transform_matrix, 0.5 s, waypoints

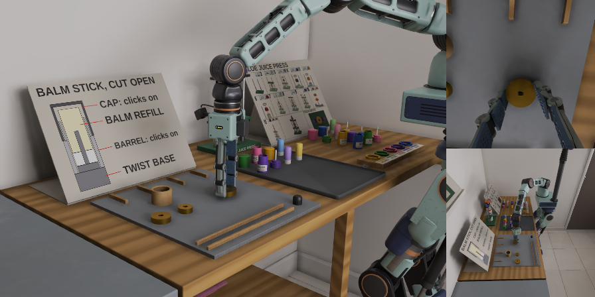R 357 552 34, 0 0 -100, 34 -94 0, 51. Base. Camera -426 1430 441, 65 -72 -26, -74 -67 1
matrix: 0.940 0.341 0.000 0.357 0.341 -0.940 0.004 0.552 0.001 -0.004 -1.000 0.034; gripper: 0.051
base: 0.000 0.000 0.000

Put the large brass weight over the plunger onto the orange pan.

matrix: 0.940 0.340 0.000 0.363 0.340 -0.940 0.007 0.544 0.002 -0.006 -1.000 0.099; gripper: 0.045
